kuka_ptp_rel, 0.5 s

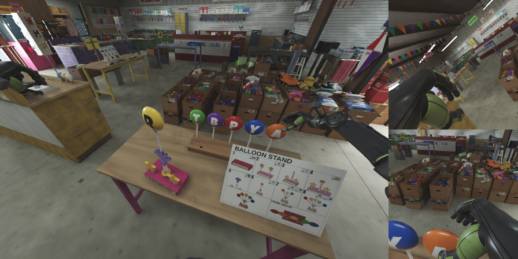R joints 77 50 -76 44 111 -36 9, 706 -427 277, 31 52 -80, 92 -36 12, 64, tips 15 7 125, 21 86 125, 4 86 125, -13 86 122, -28 89 109. L joints 48 95 -28 93 72 -35 21, 520 583 520, 63 14 -76, -75 -16 -64, 22, tips 16 -28 125, 24 -65 126, 6 -66 125, -10 -40 66, -21 -39 60. Torso joints 458. Base. Camera 109 7 698, 77 6 -63, 8 -100 0

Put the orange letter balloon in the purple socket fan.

R: PTP_REL {A1 -0.60, A2 -1.86, A3 1.57, A4 -4.21, A5 1.60, A6 -1.23, A7 -3.97}
R: GRIP(64.4)
